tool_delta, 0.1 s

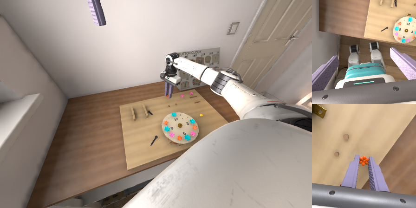R 90 482 585, 0 100 1, -67 -1 75, 22. L -139 12 152, 0 100 0, 80 0 60, 128. Base. Camera 542, 0 70 72, 100 0 0

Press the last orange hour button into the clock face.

R517462478501501510492 L499500500500500500500 B500500500
